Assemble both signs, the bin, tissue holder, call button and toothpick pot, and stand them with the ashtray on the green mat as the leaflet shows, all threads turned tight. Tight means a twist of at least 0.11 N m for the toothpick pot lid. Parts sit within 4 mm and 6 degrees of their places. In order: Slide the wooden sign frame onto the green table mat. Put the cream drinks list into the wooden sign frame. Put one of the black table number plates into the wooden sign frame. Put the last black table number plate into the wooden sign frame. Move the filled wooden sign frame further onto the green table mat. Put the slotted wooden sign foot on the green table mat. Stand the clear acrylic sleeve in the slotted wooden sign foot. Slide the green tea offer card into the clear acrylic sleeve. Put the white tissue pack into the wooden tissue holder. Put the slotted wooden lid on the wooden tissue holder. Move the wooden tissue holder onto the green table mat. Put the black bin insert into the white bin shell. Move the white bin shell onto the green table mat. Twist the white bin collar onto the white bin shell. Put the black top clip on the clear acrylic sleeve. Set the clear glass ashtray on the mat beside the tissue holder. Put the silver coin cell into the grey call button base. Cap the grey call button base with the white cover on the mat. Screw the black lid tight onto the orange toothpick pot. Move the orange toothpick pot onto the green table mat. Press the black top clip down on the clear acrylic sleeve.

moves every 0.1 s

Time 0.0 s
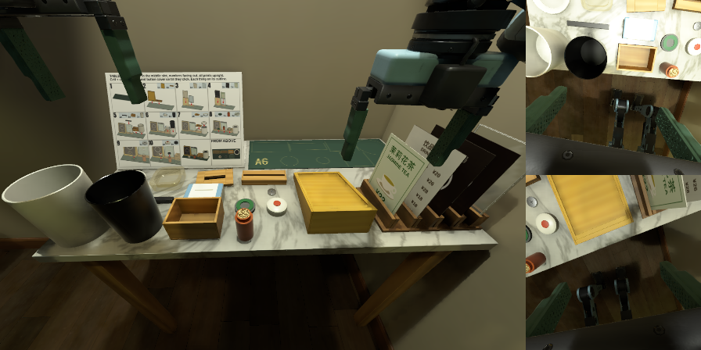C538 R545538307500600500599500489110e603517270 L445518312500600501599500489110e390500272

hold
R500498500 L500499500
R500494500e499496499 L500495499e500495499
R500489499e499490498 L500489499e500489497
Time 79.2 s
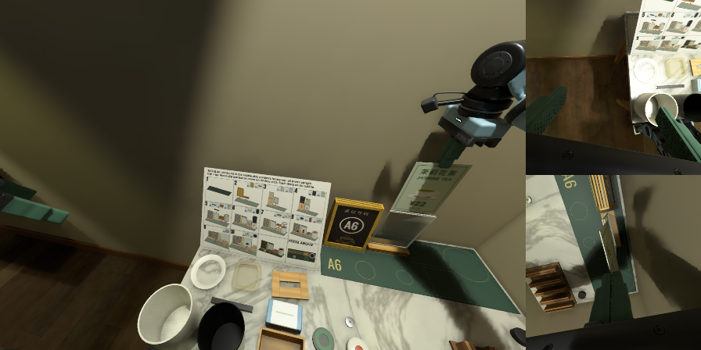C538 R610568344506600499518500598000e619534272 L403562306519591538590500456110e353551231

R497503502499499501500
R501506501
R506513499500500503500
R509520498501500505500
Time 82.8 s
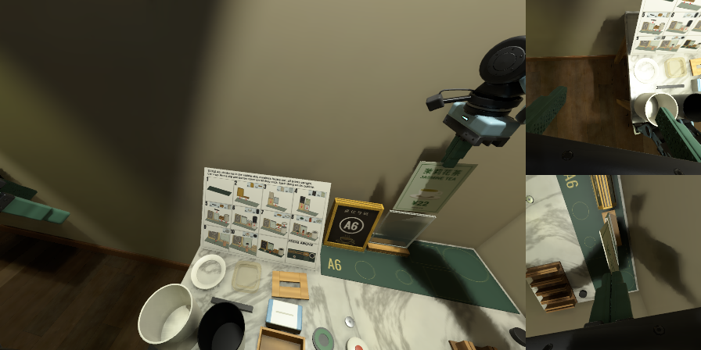C538 R610566342507600501518498598000e621533269 L403562306519591538590500456110e353551231

R500502499
R500503500
R500505500
R500505500
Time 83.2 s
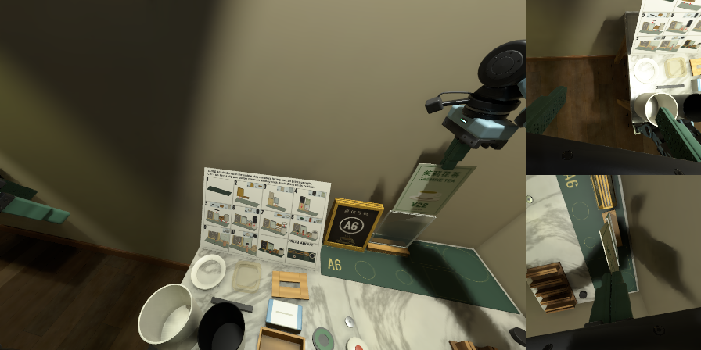C538 R610567342506600501518498598000e622534269 L403562306519591538590500456110e353551231

R500504500
R500502500501499500500
R500501500
R500501500500500500500
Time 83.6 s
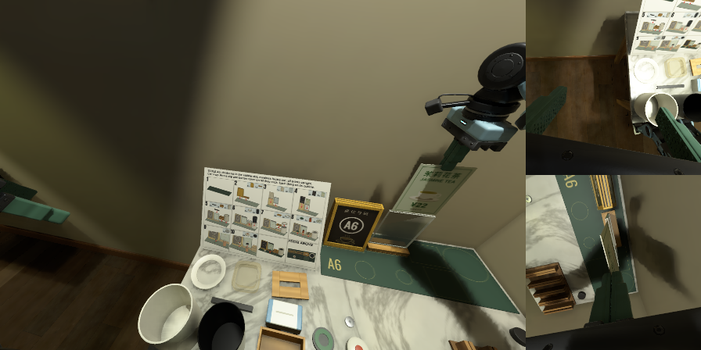C538 R610568342506600502517497598000e622535269 L403562306519591538590500456110e353551231

R500500501
R500497501
R500495500
R500494502
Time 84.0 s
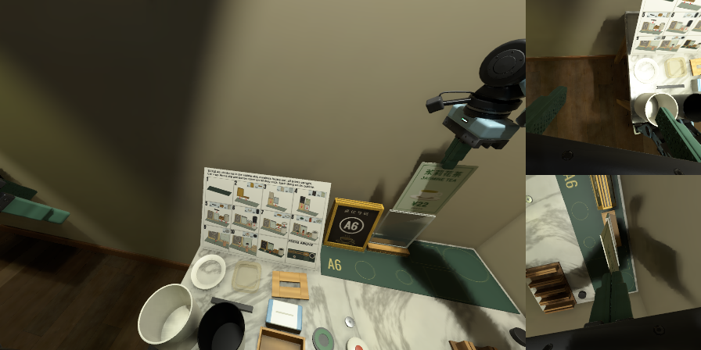C538 R610566342506600502518497598000e622534269 L403562306519591538590500456110e353551231

R500496503
hold
R500500501
hold
hold
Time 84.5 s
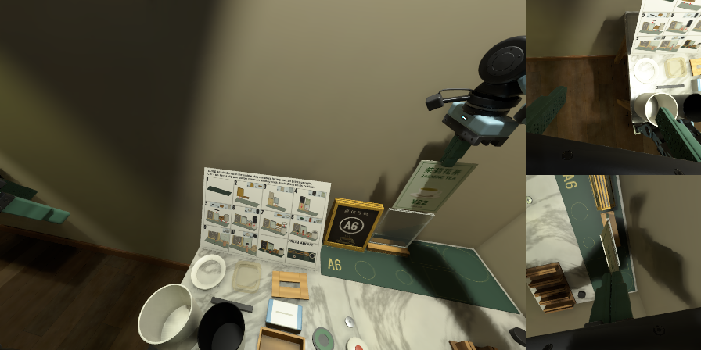C538 R610566343506600502518497598000e621534270 L403562306519591538590500456110e353551231

R501500504499500499500
R500500508498500499500
R500499509497500499500
R500499508497500499500
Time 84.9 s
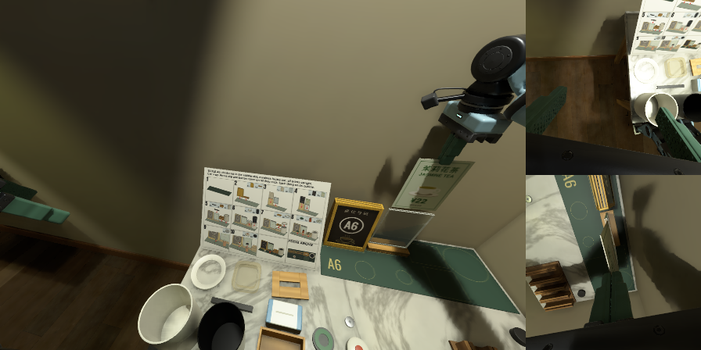C538 R610566345507600500517499598000e617533273 L403562306519591538590500456110e353551231

R500499505
R500500502
hold
hold
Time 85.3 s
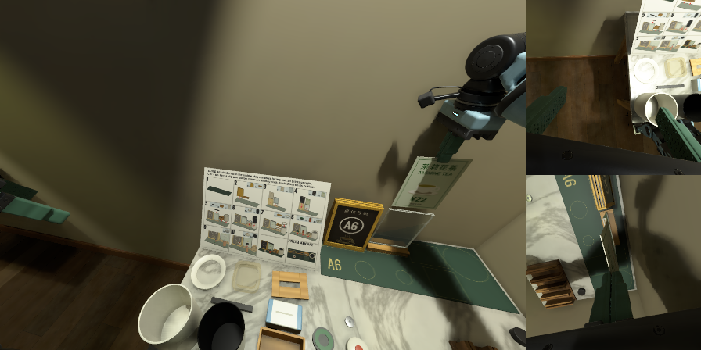C538 R610565347508600498517501598000e615532275 L403562306519591538590500456110e353551231

R499502497
R498504494
R499503495
hold
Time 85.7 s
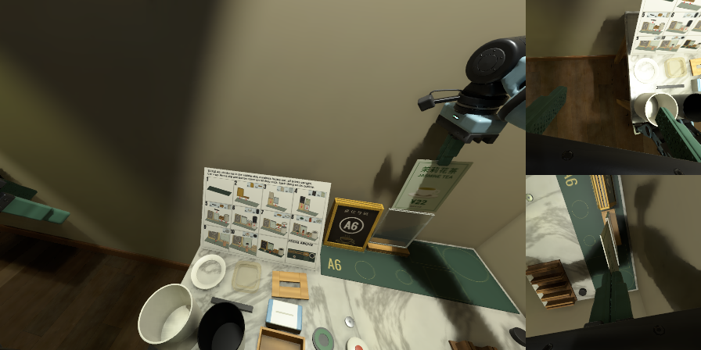C538 R609566345508600498517501598000e617533273 L403562306519591538590500456110e353551231

hold
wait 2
R500500499
hold
hold
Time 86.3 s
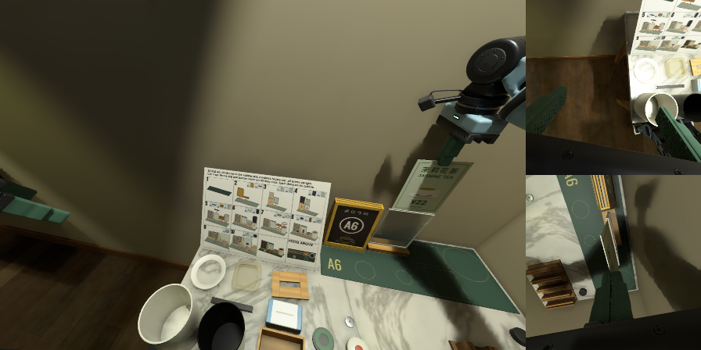C538 R609566345508600498517501598000e617533273 L403562306519591538590500456110e353551231

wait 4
R500501500
R500503500
R500504500
R500504500
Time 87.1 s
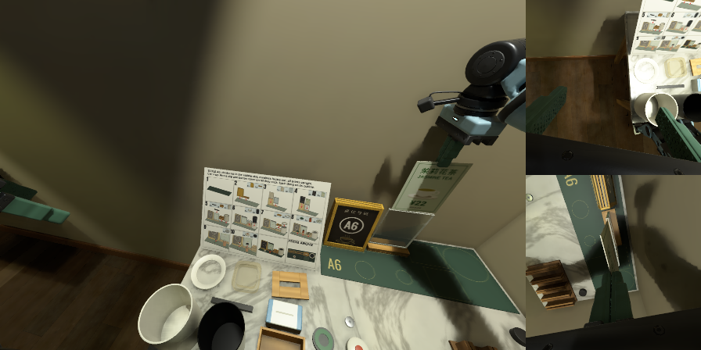C538 R609567345508600498517501598000e617534273 L403562306519591538590500456110e353551231

R500504500
hold
hold
R500500501
R500497500
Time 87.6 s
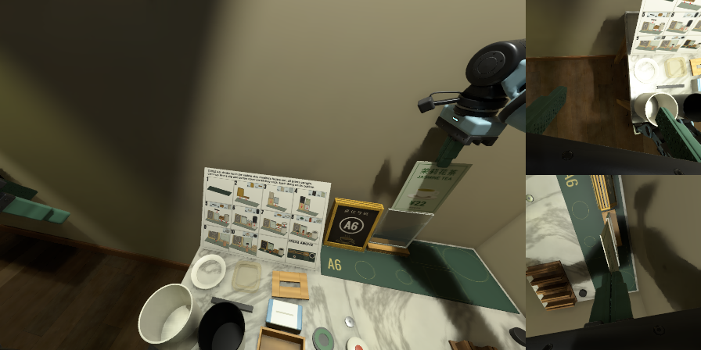C538 R609567345507600498517501598000e617534273 L403562306519591538590500456110e353551231

R500497501
hold
hold
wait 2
R500501500
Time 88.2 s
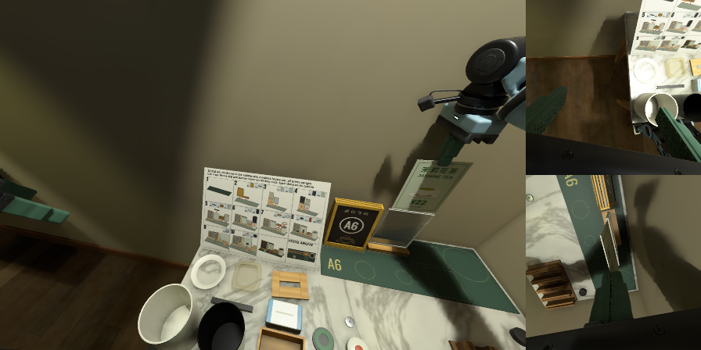C538 R609566345508600498517501598000e617533273 L403562306519591538590500456110e353551231

R500502500
R500503500
R500504500
hold
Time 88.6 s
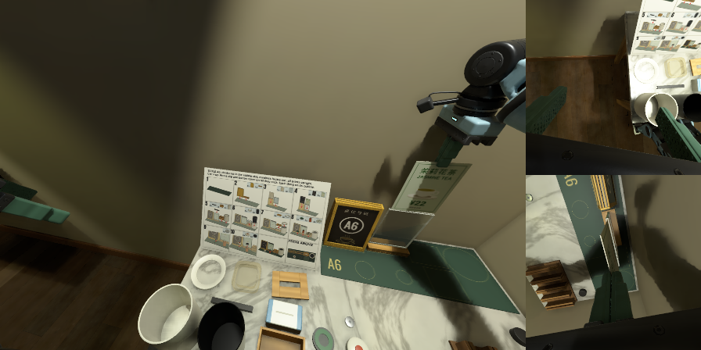C538 R609568345508600498517501598000e617534273 L403562306519591538590500456110e353551231

hold
hold
R498500501
R496502501
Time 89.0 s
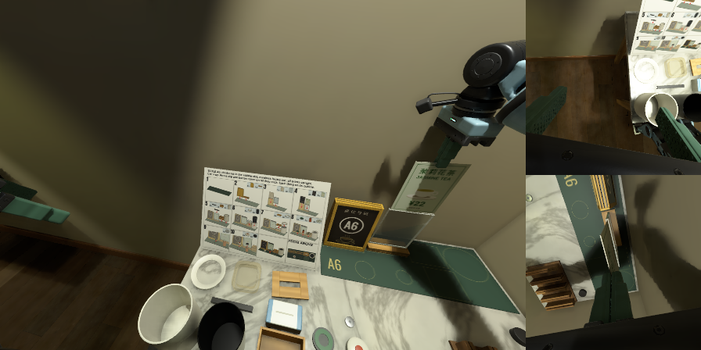C538 R609568345508600498517501598000e617534273 L403562306519591538590500456110e353551231

R497504501
R500507500500501501500
R505513499501501503500
R509520498501500505500
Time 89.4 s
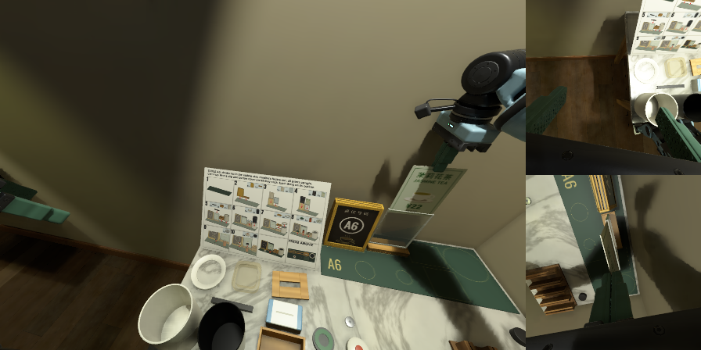C538 R610572345505600498518501598000e618536273 L403562306519591538590500456110e353551231

R507532498e510513493
R502542500500500502500e508516494
R500551500e507521496
R500554500
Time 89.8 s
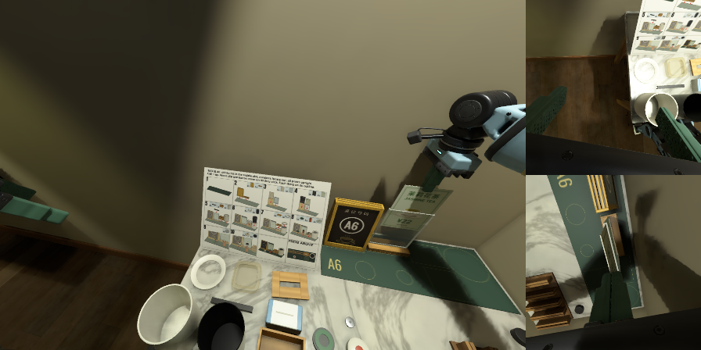C538 R611591344503600498518501598000e622543270 L403561306519591538590500456110e353550231

R500552500
R500545500
R500533500
R500520500
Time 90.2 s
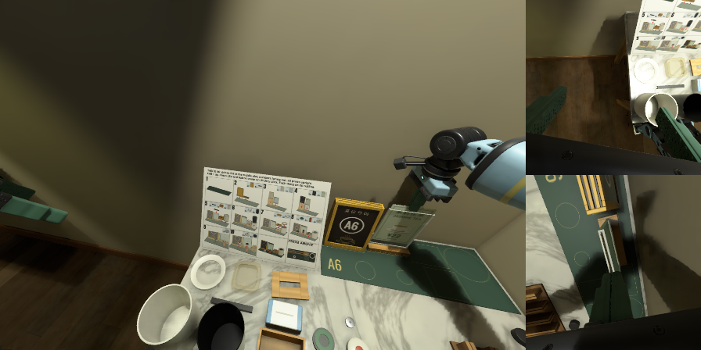C538 R611608344502600498518501598000e622551269 L403561305519591538590500456110e353550231

R500509500
hold
hold
hold
R500500500500500500514
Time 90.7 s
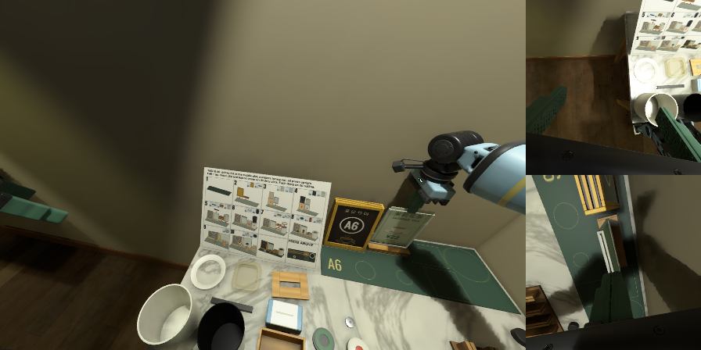C538 R611609344503600498518501598000e622553269 L403561306519591538590500456110e353550231

R500500500500500500513
hold
hold
R499494499500502500500
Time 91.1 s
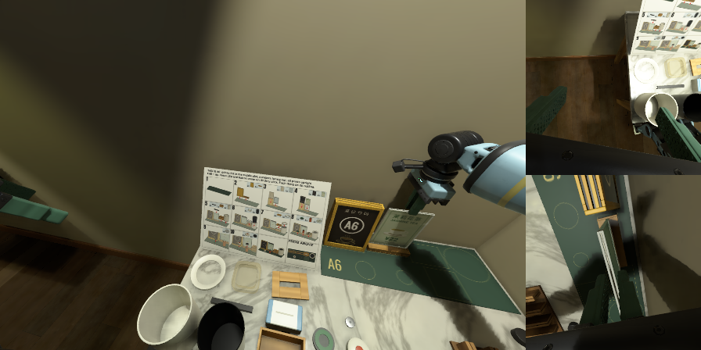C538 R611609344503600498518501598013e622553269 L403561306519591538590500456110e353550231

R497483498500506500500
R490477492500513500540
R480480483500519500540e508490491
R470491474500526500540e511495487
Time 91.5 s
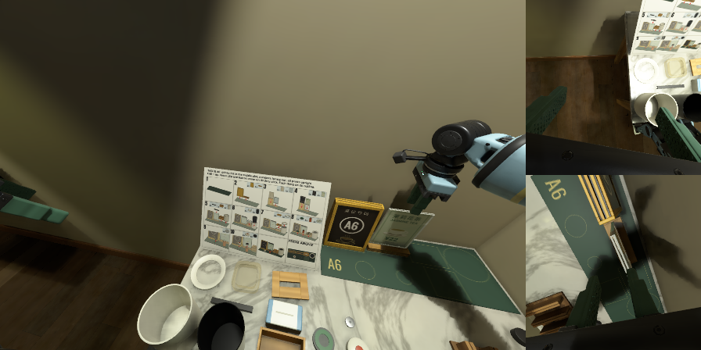C538 R605601339503600498539500592040e625550267 L403561306519591538590500456110e353551231

R463504468501532500540e512502484
R460516465500535501540e511508485
R461520466500537502540e508509489
R462525466500539501534
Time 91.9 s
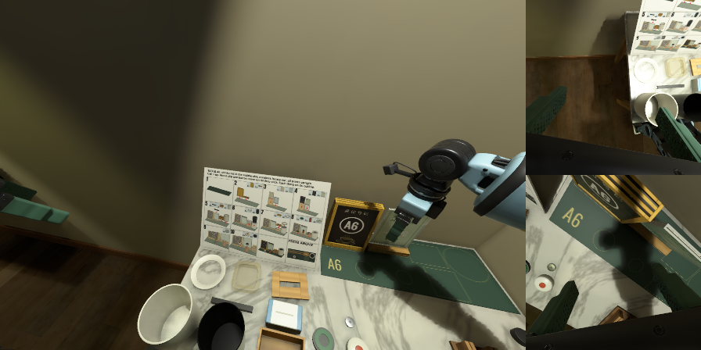C538 R588607325502600499580499559098e629552261 L403562306519591538590500456110e353550231

R462526467500540501500
R462528467500539501500
R463530468500538502500
R465532470500536502500
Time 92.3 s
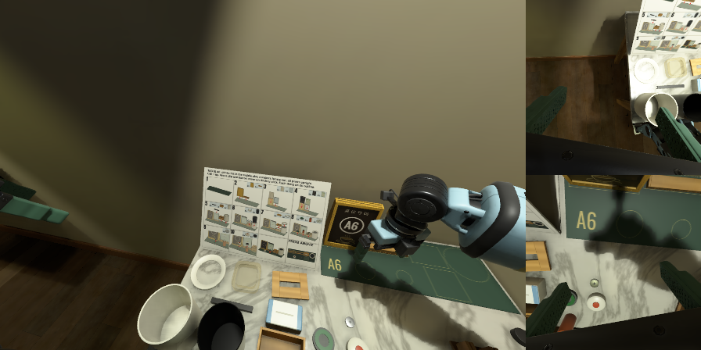C538 R573620311500600499600500506110e630558260 L403561306519591538590500456110e353550231

R467534472500533501500e494517503
R473534477500528501500e493516504
R483530485500521501500
R492522491499512501500
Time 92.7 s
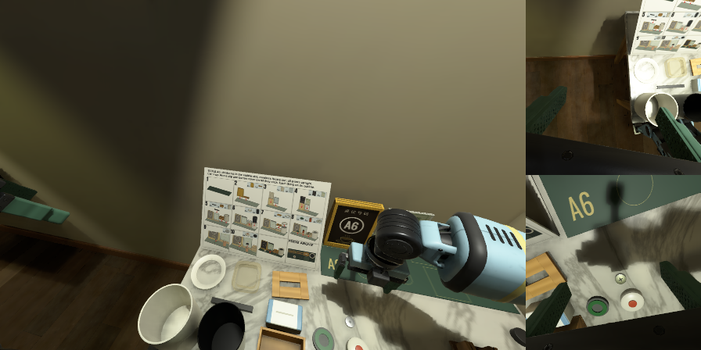C538 R563632303500600500596500472110e627566261 L403562306519591538590500456110e353551231

R497509497
R500502500500501500500
R500500500
hold
B499500504
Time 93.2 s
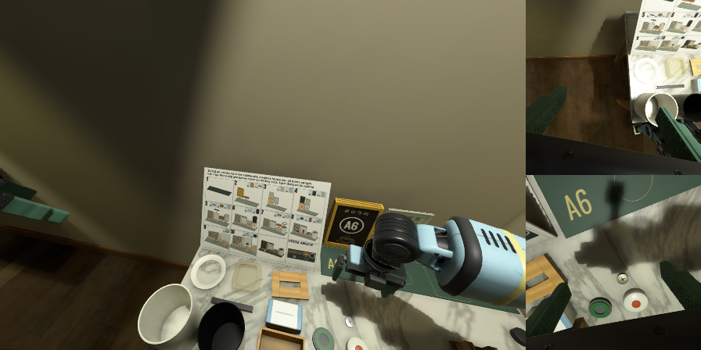C538 R563635302499600499595500468110e627567261 L403562306519591538590500456110e353551231

B496499515
B492498530
B489498545
B486497557
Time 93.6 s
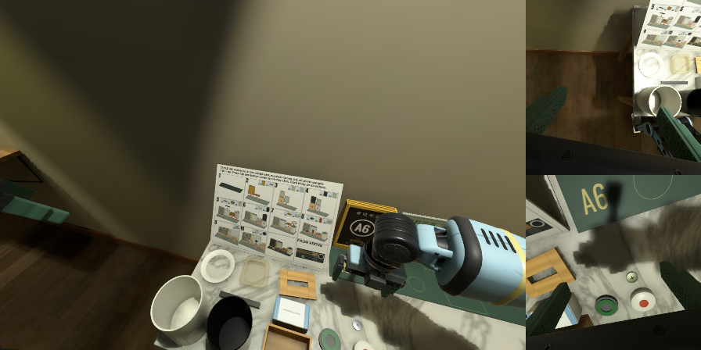C539 R562635302499600499595500468110e626567262 L403562306519591538590500456110e352550227

B484496566
B482496571
B482496572
B484496568
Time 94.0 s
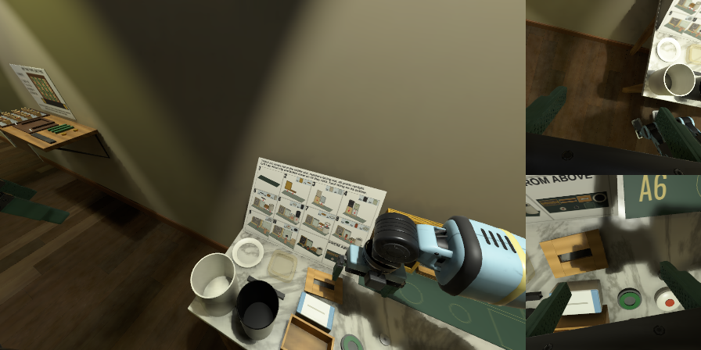C538 R563635302499600499595500468110e627567261 L403562306519591538590500456110e353551231

B486496560
B488497550
B491498536
B495499521
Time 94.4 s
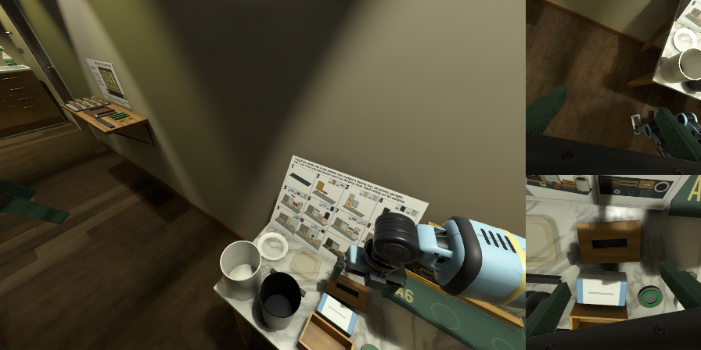C538 R562635302499600499595500468110e627567261 L403562306519590538590500456110e353551231

hold
hold
hold
hold
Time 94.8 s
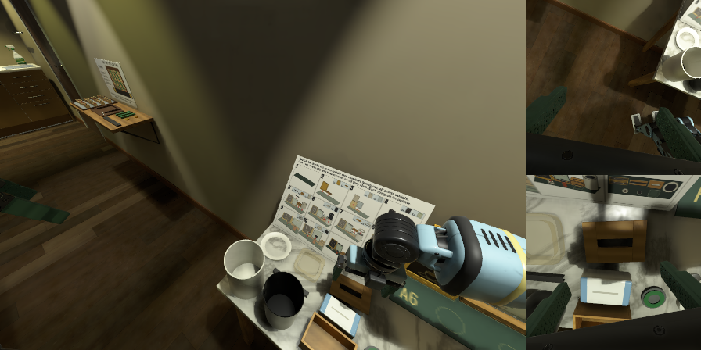C539 R562635302499600499595500468110e627567261 L403562306519591538590500456110e353551231

hold
hold
hold
R495503495500503500500
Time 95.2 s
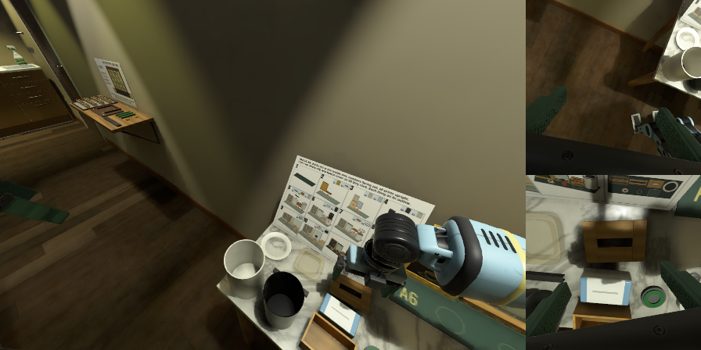C538 R563635302499600499595500468110e627567261 L403562306519591538590500456110e353551231

R490506490500507500500
R485509485500510500500
R482509484500513499500
R482511482500515499500
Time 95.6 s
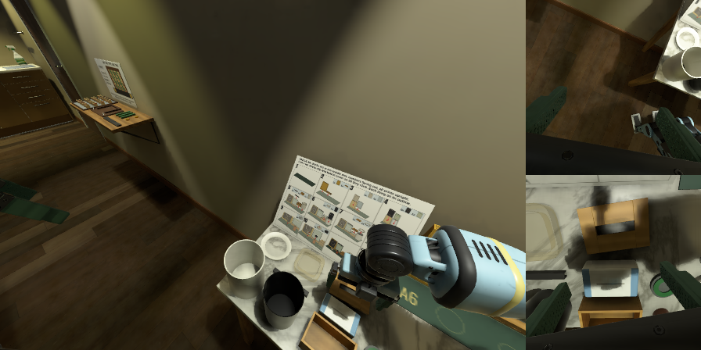C538 R557638296500600499589500455110e625571262 L403562306519591538590500456110e353551231

R483512483500514500500
R487515487500511500500
R493515493500507500500
R497510497500504500500
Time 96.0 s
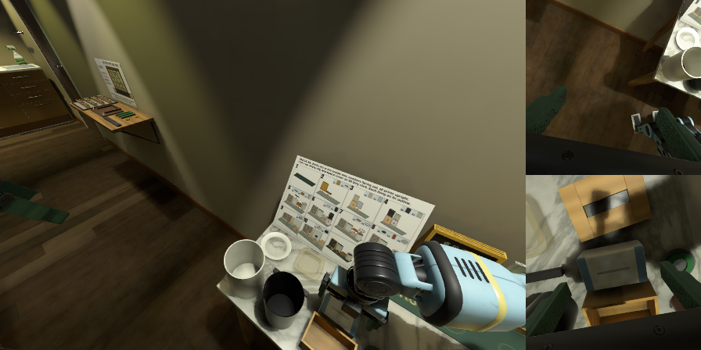C538 R551644291500600500581499441110e622576263 L403562306519591538590500456110e353551231

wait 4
R500500501
hold
R500500501
hold
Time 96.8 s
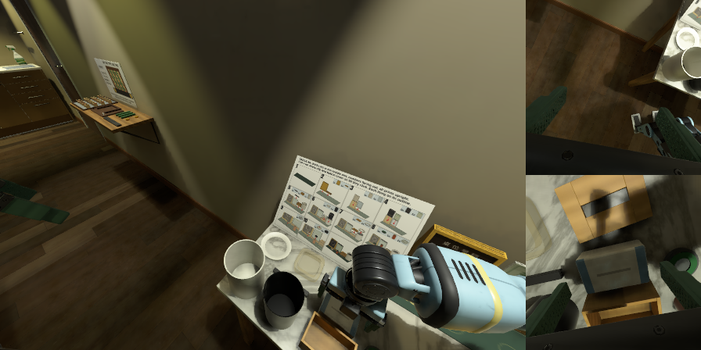C538 R551645291500600500580499440110e622577263 L403562306519591538590500456110e353551231

hold
hold
R500508500
R500515500
R500517499
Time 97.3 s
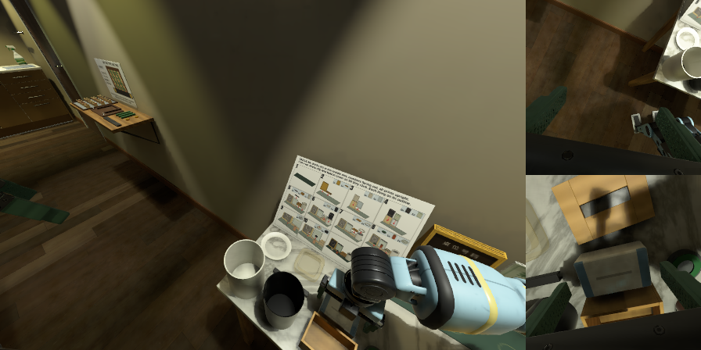C538 R551648291500600500580500440110e621578262 L403562306519591538590500456110e353551231

R500514499e498503501
R500508500
hold
hold
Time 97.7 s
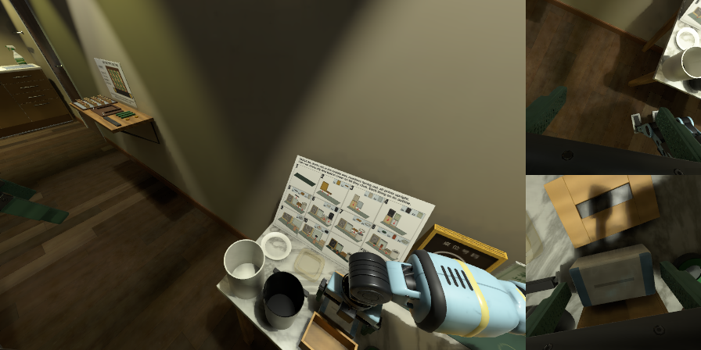C538 R551651291500600500580500440110e621579262 L403562306519591538590500456110e353551231

R500500499500500500460
R500500499500500500460
R500500500500500500460
R500500500500500500460
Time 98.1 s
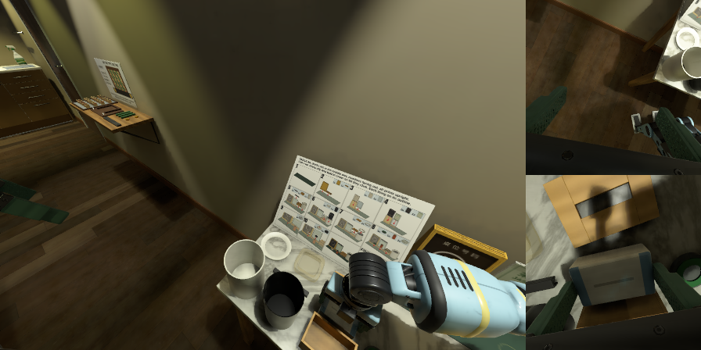C538 R551651291500600500580500440093e621579262 L403562306519591538590500456110e353551231

R500500500500500500490
R500500500500500500490
R500500500500500500490
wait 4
R500489500
R500475499
R498460498
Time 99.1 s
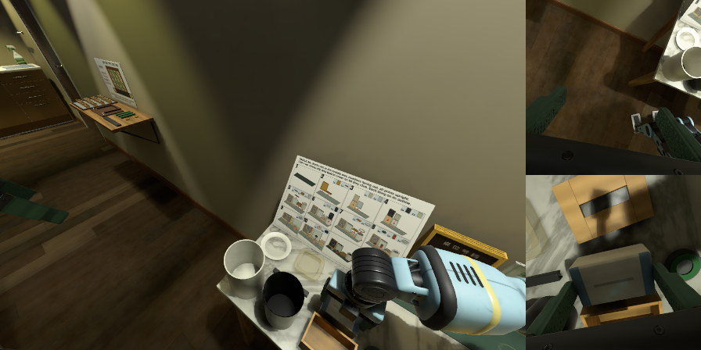C538 R551644290500600500580500440093e621577262 L403562306519591538590500456110e353551231

R496452495
R491455489
R486466482e495487511
R479487473
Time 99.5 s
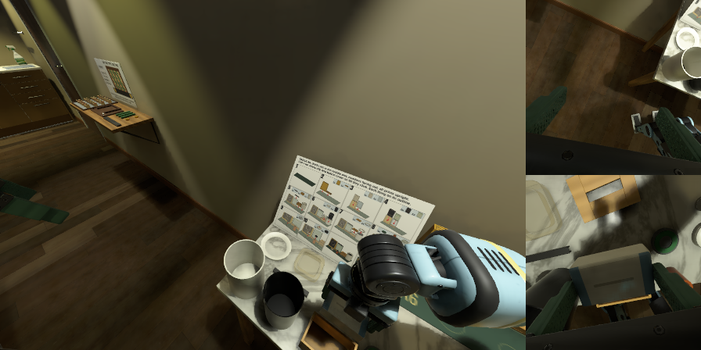C538 R547627285501600501580500440093e622571266 L403562306519591538590500456110e353551231

R475506469
R479518474
R487519485
R495513493
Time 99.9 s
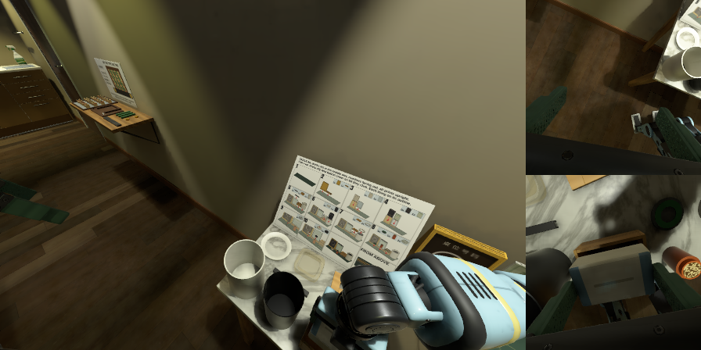C538 R539634275501600500580500440093e616577269 L403562306519591538590500456110e353551231

R499505498
hold
hold
R500506500
R500513500
